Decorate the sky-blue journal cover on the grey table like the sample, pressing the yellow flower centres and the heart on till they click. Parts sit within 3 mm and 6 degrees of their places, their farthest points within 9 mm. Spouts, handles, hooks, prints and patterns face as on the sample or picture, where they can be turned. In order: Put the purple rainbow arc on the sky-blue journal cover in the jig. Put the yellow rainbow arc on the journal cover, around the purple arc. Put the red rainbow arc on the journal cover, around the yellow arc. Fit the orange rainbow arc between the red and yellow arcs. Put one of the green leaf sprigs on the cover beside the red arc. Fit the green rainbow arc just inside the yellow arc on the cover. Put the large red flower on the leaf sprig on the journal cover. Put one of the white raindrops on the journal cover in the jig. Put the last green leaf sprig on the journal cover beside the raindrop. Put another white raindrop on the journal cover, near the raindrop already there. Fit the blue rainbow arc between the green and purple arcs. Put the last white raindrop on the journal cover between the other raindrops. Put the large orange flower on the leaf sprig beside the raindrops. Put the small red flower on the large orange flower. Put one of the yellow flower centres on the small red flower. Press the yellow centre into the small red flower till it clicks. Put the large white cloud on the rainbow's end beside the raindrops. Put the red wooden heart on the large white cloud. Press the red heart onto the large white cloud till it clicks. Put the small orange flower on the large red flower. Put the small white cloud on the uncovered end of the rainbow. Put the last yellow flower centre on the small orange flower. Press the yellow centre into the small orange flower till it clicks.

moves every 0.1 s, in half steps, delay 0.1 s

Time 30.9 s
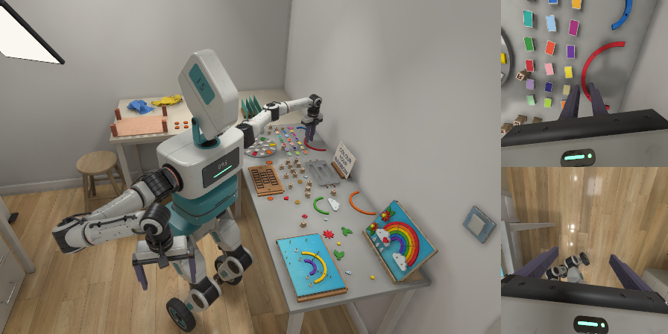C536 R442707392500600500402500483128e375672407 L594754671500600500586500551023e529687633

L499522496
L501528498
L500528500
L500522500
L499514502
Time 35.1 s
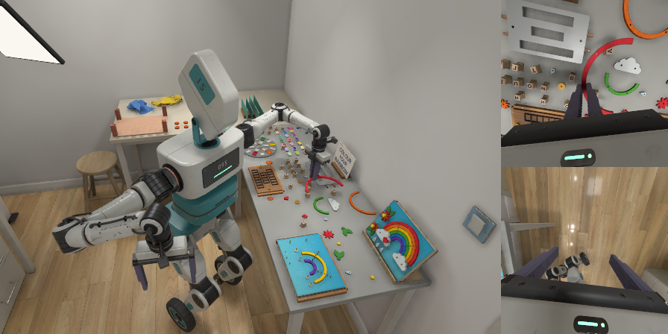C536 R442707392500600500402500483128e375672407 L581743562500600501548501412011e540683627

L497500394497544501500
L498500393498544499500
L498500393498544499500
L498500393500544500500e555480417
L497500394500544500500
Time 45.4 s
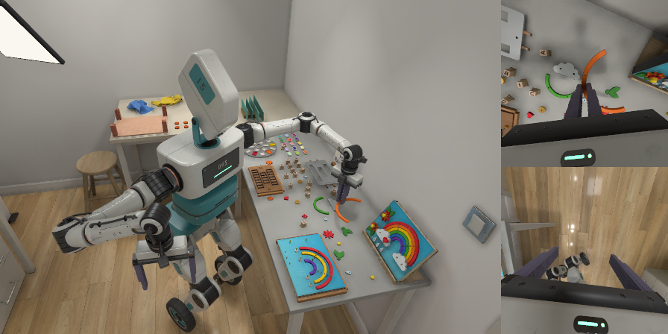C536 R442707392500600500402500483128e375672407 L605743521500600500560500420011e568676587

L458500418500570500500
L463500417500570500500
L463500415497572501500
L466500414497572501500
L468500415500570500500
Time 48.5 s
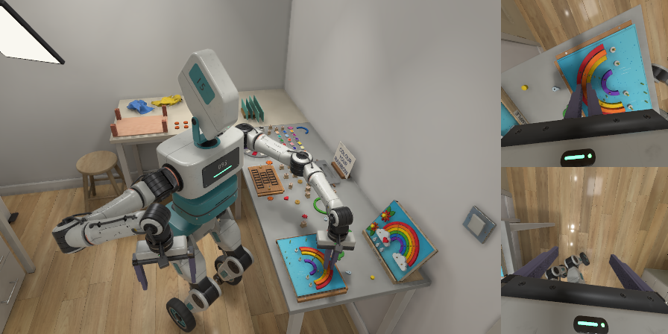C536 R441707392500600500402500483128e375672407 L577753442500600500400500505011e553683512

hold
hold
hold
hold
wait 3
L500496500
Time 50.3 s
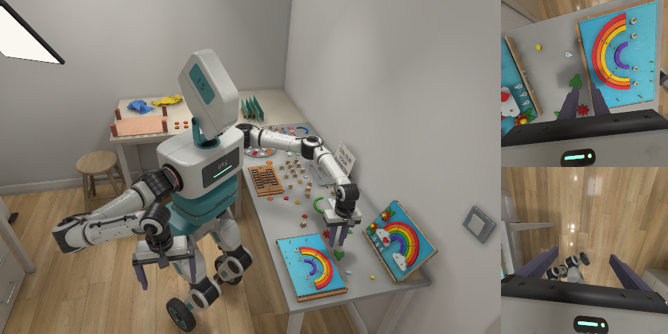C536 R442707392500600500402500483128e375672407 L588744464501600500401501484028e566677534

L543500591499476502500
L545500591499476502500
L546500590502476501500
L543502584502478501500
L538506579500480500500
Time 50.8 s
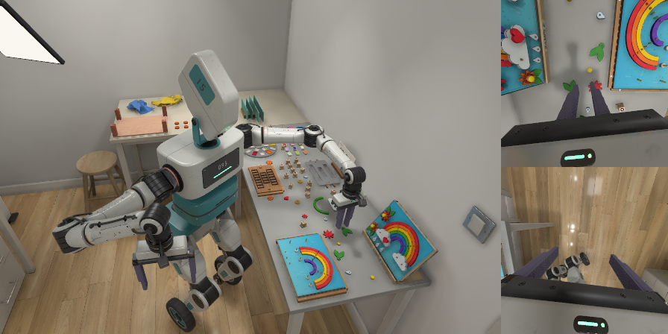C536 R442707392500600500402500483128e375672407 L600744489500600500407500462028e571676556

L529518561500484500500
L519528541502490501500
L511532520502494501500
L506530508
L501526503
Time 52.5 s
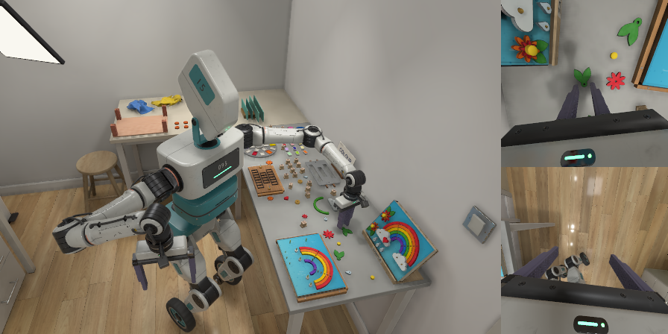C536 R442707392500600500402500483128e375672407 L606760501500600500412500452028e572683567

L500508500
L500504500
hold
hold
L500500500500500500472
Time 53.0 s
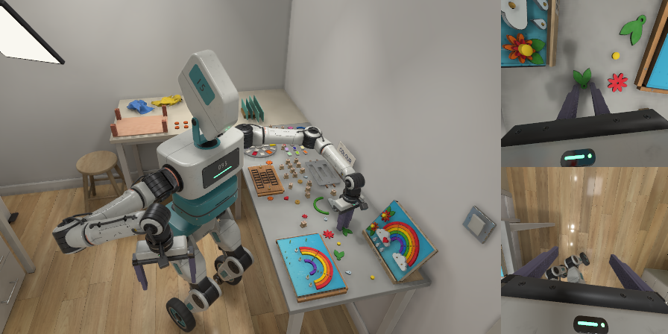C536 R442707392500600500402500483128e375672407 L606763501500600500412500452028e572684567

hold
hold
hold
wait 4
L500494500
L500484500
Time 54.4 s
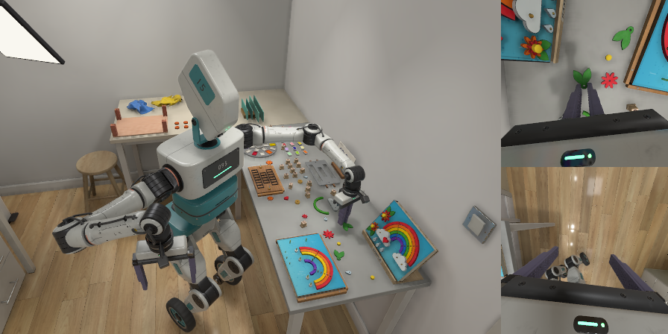C536 R442707392500600500402500483128e375672407 L603751499501600500417500444015e572681568

L423460457499436502500
L416476455499428502500
L414490454499426502500
L414496452502426501500
L414498452499426502500
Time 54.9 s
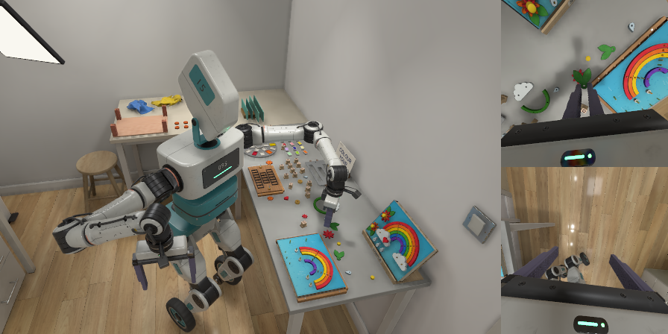C536 R442707392500600500402500483128e375672407 L582744487501600500465500406015e572675563

L416500453499428502500
L421504457499432502500
L435510465500444500500
L453514475500458500500
L473518485499476502500
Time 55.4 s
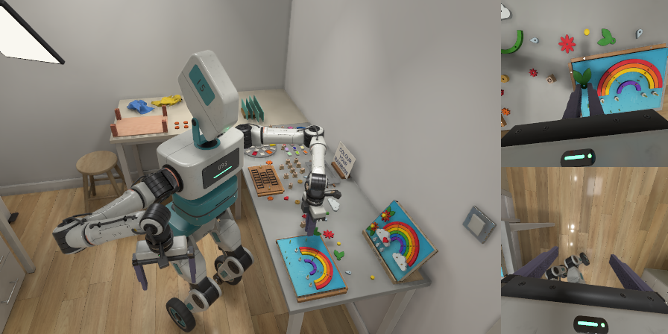C536 R441707392500600500402500483128e375672407 L562745476501600500524500403015e571674551

L489520495499490502500
L499518497
L500512500
L500506500
L502504501
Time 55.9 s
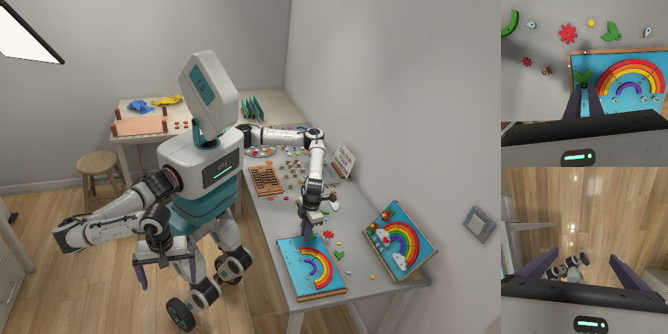C536 R442707392500600500402500483128e375672407 L559749475500600500531500405015e570676549

hold
L500500500
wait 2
L502504501
L502508501
L502516501
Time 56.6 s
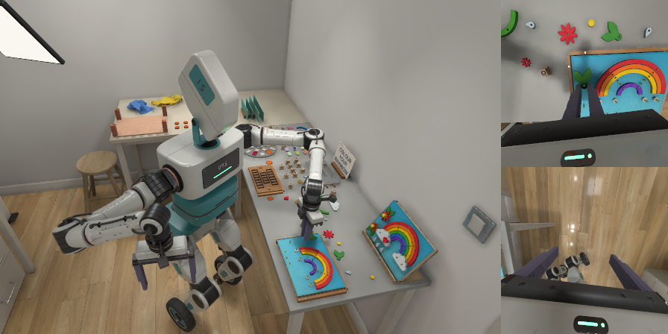C536 R441707392500600500402500483128e375672407 L559750475500600500531500405015e570677549

L500522500
L500522500
L500520500
L500514500
L500506500498500499510
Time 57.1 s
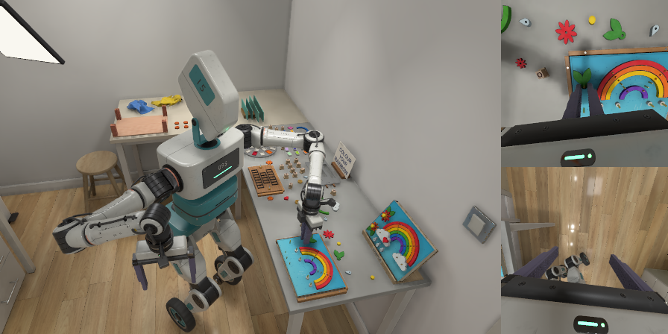C536 R442707392500600500402500483128e375672407 L560755475500600500531500405015e570679549

L500502500498500499506
L500500500
hold
hold
hold
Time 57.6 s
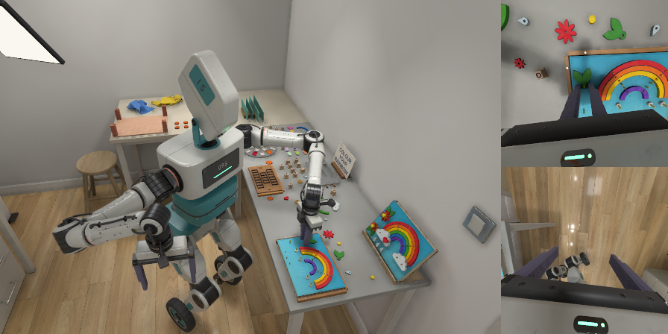C536 R442707392500600500402500483128e375672407 L560756475500600500531500405021e571680549

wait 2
L500494500
L500486500502500501500
L499470502
L501458504500498500503
L508456521500490500500
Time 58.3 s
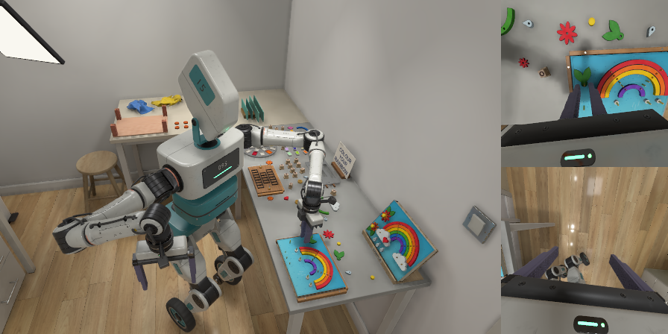C536 R442707392500600500402500483128e375672407 L560751475500600500531500405021e571678549

L514462542500482500500e505476544
L523476568500470500500
L532490587500460500500
L535498597502454501500
L534500599502452501500
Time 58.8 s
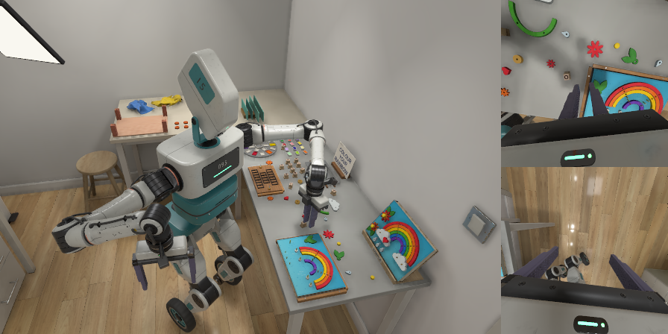C536 R442707392500600500402500483128e375672407 L565744492500600500555500417024e572674564

L534500601502454501500
L534500601502454501500
L534500599500454500500
L534500599500454500500
L533500596502456501500
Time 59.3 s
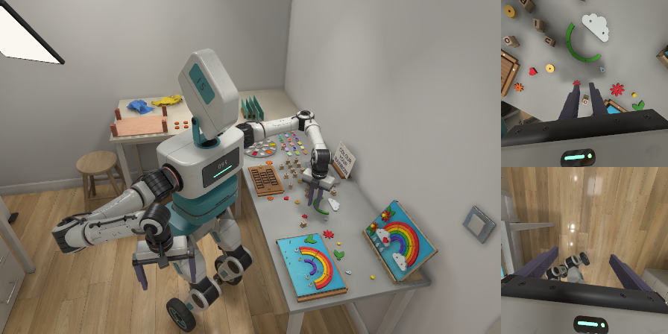C536 R442707392500600500402500483128e375672407 L575744519500600499586500449024e567676591

L531504589502458501500
L526514573502466501500
L519526554502476501500
L510532528502486501500
L505532512
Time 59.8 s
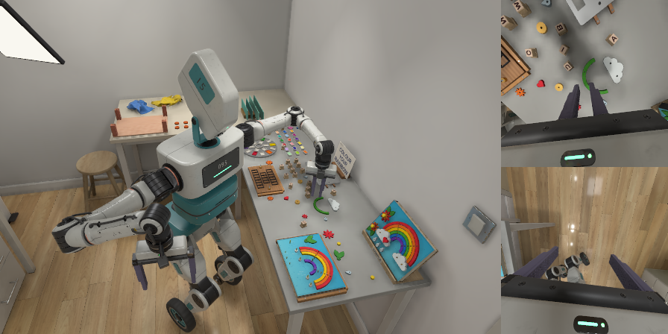C536 R442707392500600500402500483128e375672407 L581748539499600500598501478024e557679609

L501528503
L500522500
L501512498
L500506500
hold
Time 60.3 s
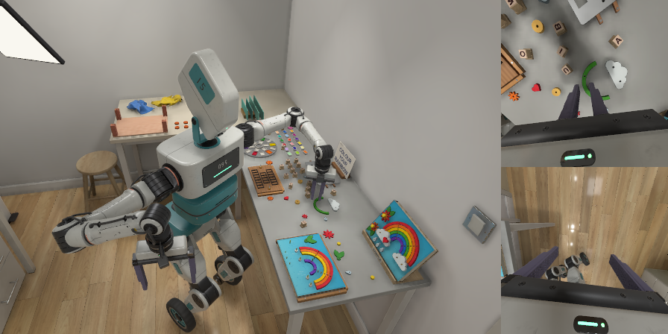C536 R442707392500600500402500483128e375672407 L582754539499600500598501479024e557681610

hold
hold
L500504500499498497500
L499510502
L499520502
L500528500
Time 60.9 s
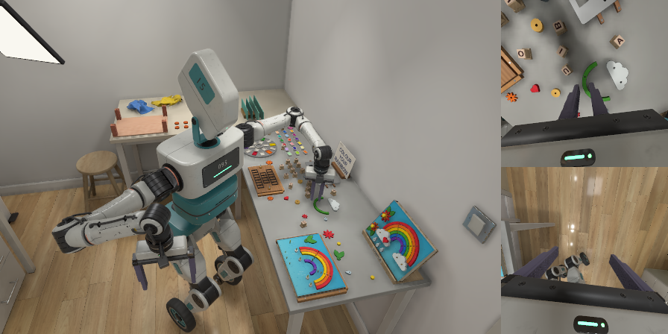C536 R441707392500600500402500483128e375672407 L582755540501600500598499480024e557681610

L500528500
L500522500
L500514500
L500508500
hold
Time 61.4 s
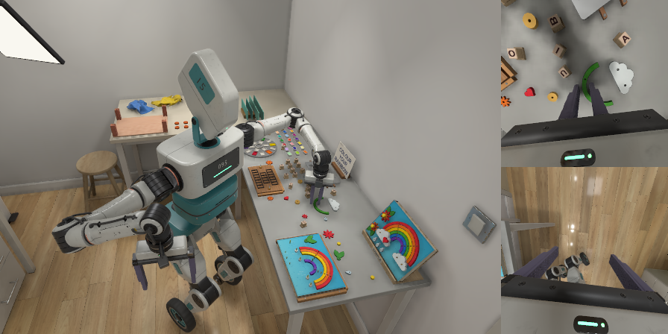C536 R442707392500600500402500483128e375672407 L582761540500600500598500480024e557682610

hold
L500500500500500500476
hold
hold
hold
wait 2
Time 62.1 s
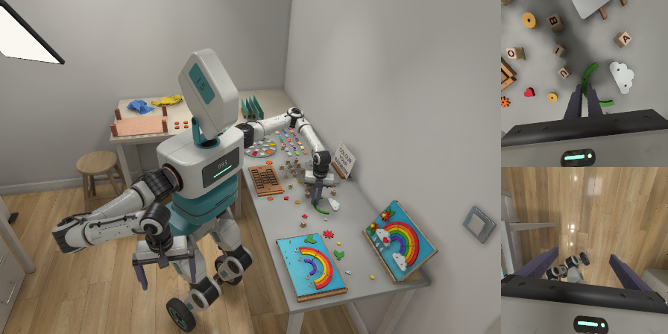C536 R442707392500600500402500483128e375672407 L582762540501600500598500480012e557682610

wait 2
L500494500
L500486500
L500470500
L499456496500504500500
Re500502500 L498446480499516502500e508484488
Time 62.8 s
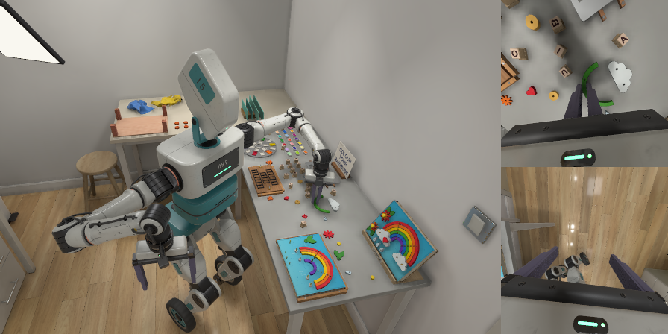C536 R442707392500600500402500483128e375672407 L582758540501600500598499480012e557682610

L497444463500530500500
L494450444500548500500
L491460428500564500500
L491476420500570500500
L492488418500572500500
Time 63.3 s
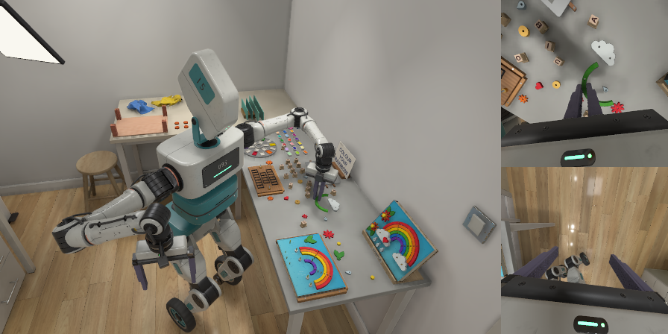C536 R442707392500600500402500483128e375672407 L580745528500600500585500447012e562677601

L490496417500572500500e529488427
L490498417498572499500e524484424
L491500420498570499500
L491502420498570499500
L492500418498572499500
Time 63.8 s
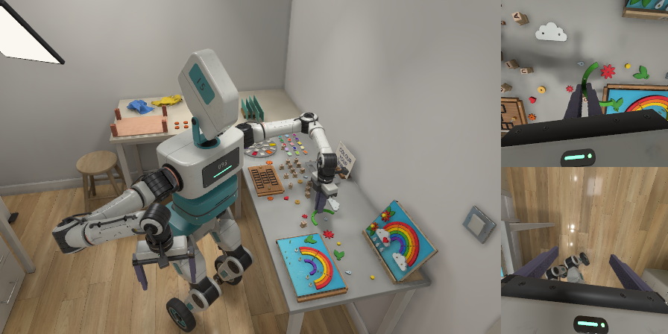C536 R441707392500600500402500483128e375672407 L578743506500600500532500405012e570674580

L492500418500572500500
L490500417500572500500
L489500419498572499500
L491500420498572499500
L491500420498572499500
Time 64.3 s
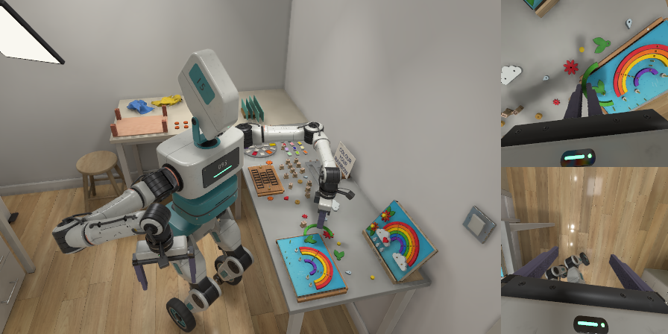C536 R442707392500600500402500483128e375672407 L575743483499600501465500406012e572675557

L492500418498572499500
L492500418498572499500
L491500420498572499500
L491500420498572499500
L493500420498570499500
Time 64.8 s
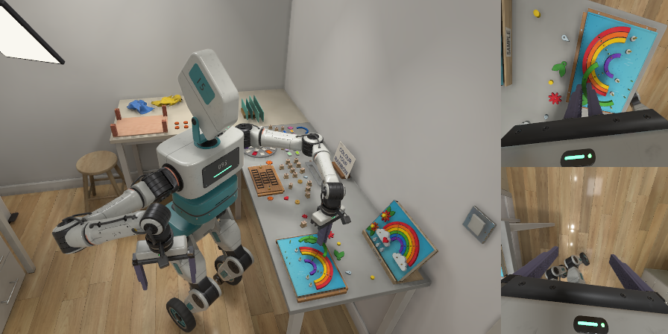C536 R442707392500600500402500483128e375672407 L573743461499600501414499449012e566676535

L494502425499566497500
L493510441499552497500
L496516459498538499500
L499520477498522499500
L501522490498508499500
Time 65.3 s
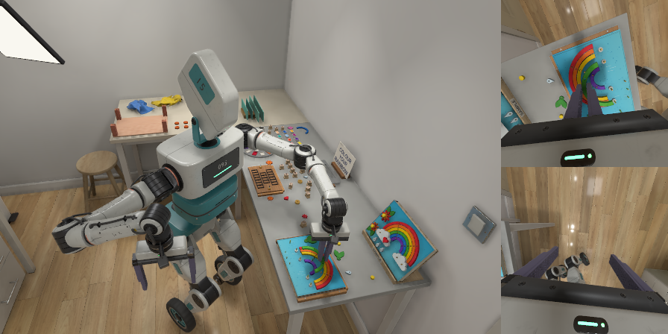C536 R441707392500600500402500483128e375672407 L571745443499600501400499501012e556678516

L501520498
L500514500
L500508500
hold
hold
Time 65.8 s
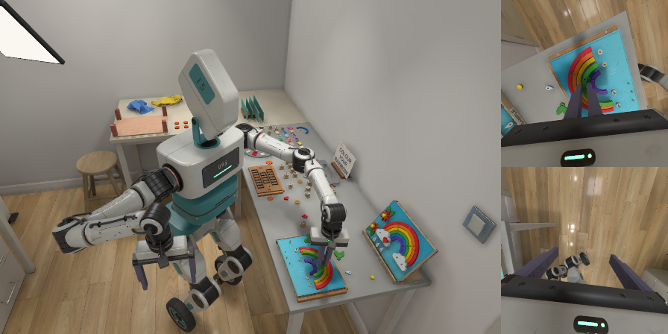C536 R442707392500600500402500483128e375672407 L571749442500600500400500504012e555680515

hold
L503502499500502500500
L503504499500504500500
L501510498
L500516500501502498500
L500518500
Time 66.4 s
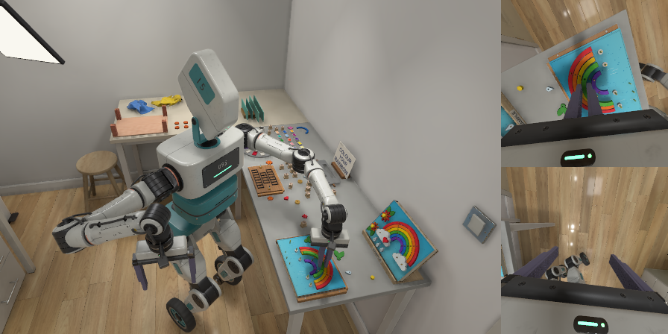C536 R442707392500600500402500483128e375672407 L571751442500600500400500506012e555681515

L500516500
L500510500
L500504500500500500510
L500500500500500500506
L500500500
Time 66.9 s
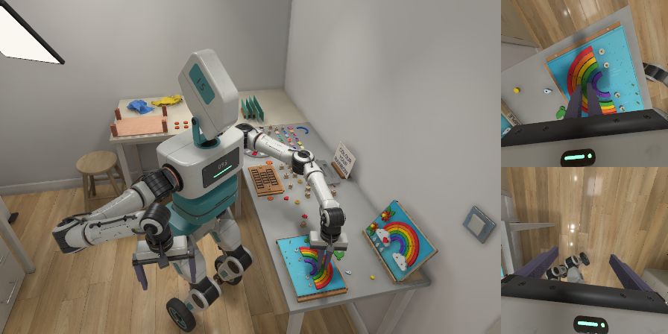C536 R442707392500600500402500483128e375672407 L571754442500600501400500507012e554682515

hold
hold
hold
hold
hold
L500494500
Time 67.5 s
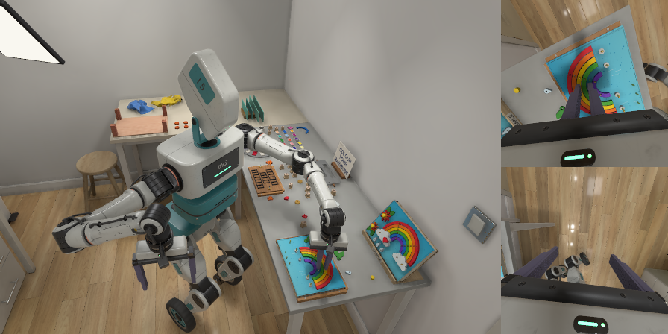C536 R442707392500600500402500483128e375672407 L571754442500600501400500507018e554682515

L500484500499500502500
L501470504
L504460514500502500540
L513462538500506500500
L523472562500512500500
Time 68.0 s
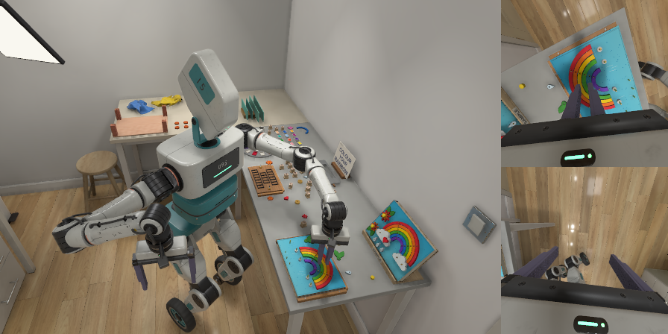C536 R441707392500600500402500483128e375672407 L572747444500600500400500508018e556679516

L530486585500516500500
L535494597500516500500
L538498602499518502500e540492600
L538500602501518503500
L536502601501518503500
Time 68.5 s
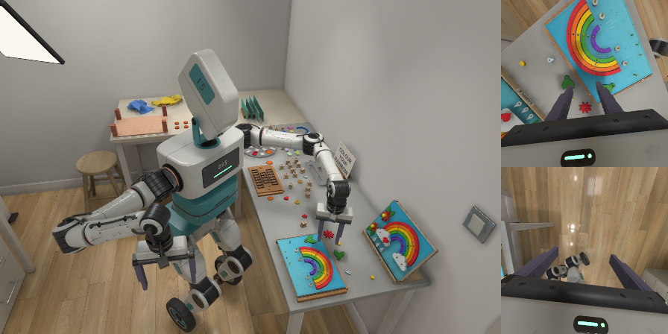C536 R442707392500600500402500483128e375672407 L581744468500600499403500523058e568676540

L535502597502516501500
L528512580500514500500
L521522559500510500500
L513532533502506501500
L506536514
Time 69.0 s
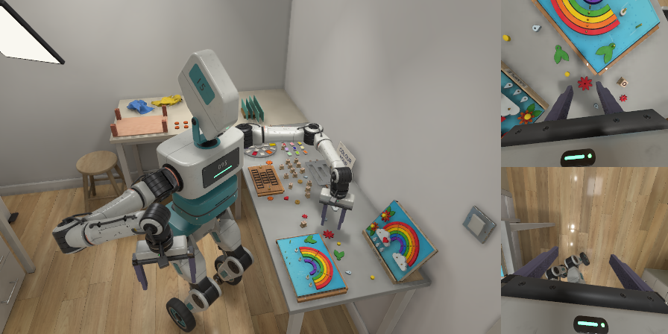C536 R442707392500600500402500483128e375672407 L589747490500600499406500535058e572678563

L501530504
L499522502
L500514500
hold
L501502498
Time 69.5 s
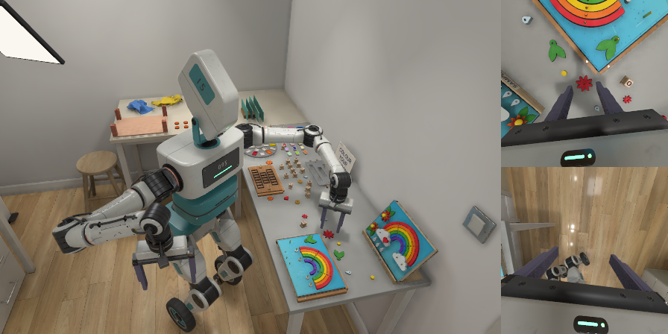C536 R442707392500600500402500483128e375672407 L589754491500600500407500536058e572681564

hold
L500500500
hold
L500500500
L500504500
L500512500
L500522500
L500530500
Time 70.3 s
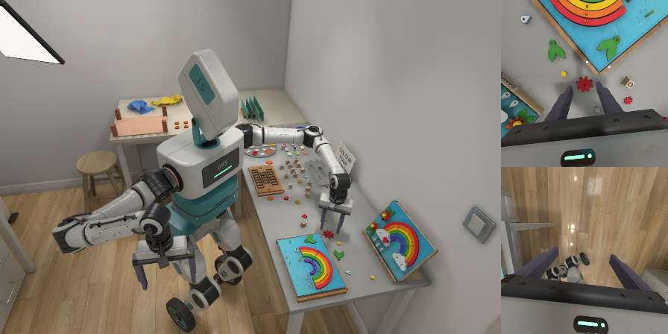C536 R442707392500600500402500483128e375672407 L589756491500600500407500536058e572681564

L499530502
L500526500
L500516500
L500508500
hold
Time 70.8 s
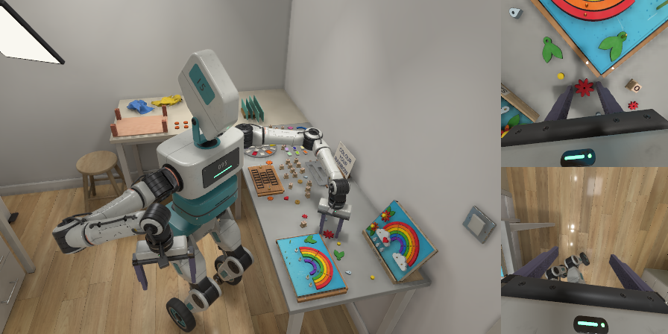C536 R442707392500600500402500483128e375672407 L589762491500600500407500536058e572684563

hold
L500500500500500500460
L500500500500500500460
L500500500500500500460
hold
L500500500500500500460
L500500500500500500490
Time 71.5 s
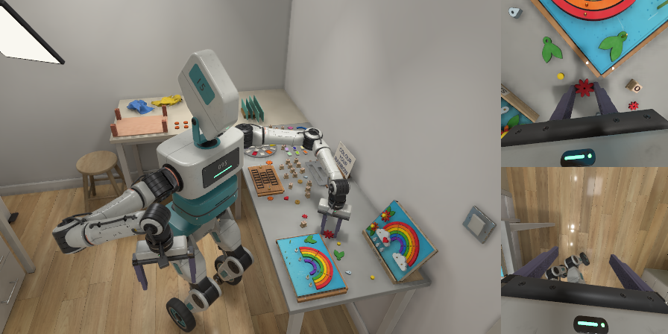C536 R442707392500600500402500483128e375672407 L589762491500600500407500536045e572685563

L500500500500500500490
L500500500500500500490
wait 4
L500494500
L500486500
L500472500
L496458499
L480448490500498500500
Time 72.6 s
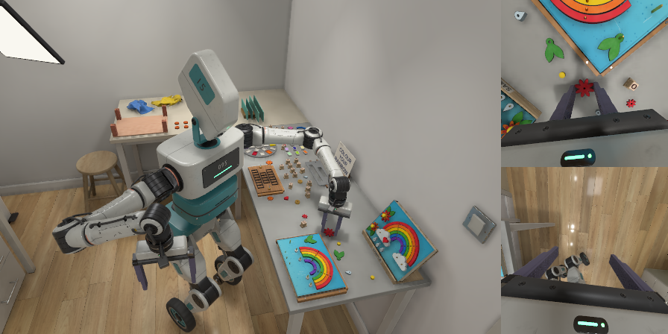C536 R442707392500600500402500483128e375672407 L589758491500600500407500536045e572683564

L462444480500494500500
L439450466502488501500e498472472
L421458457502484501500e497472461
L416474453500484500500
L419488456500484500500
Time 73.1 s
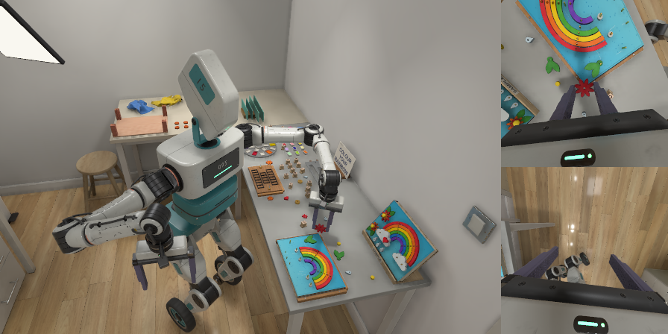C536 R442707392500600500402500483128e375672407 L574745483500600500404500526045e572677559

L435506465499488502500
L455514476499492502500
L477520487
L491520495500498500500
L498516499
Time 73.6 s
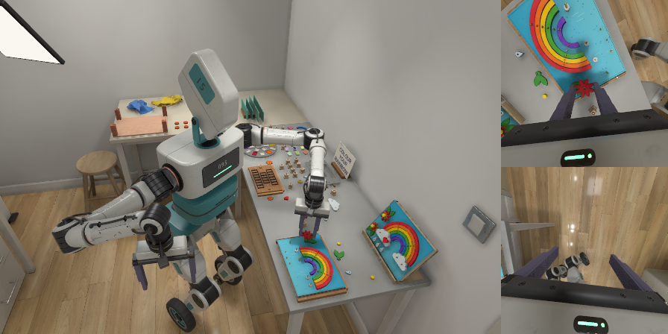C536 R441707392500600500402500483128e375672407 L561747475500600500402500518045e571677550

L500512500
hold
L500502500
hold
hold
L502502501500496500500
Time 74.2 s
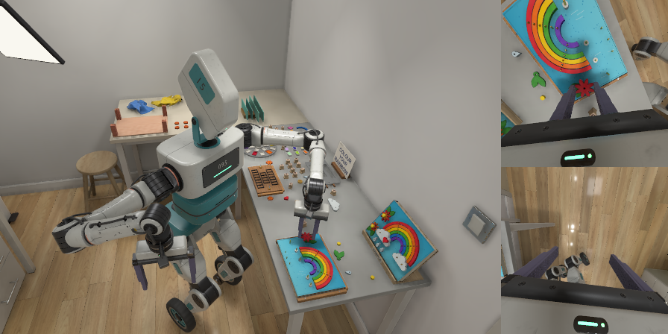C536 R442707392500600500402500483128e375672407 L561749476500600500402500518045e571678550

L503506499500492500500
L501512498
L500518500500498500500
L500520500
L500518500
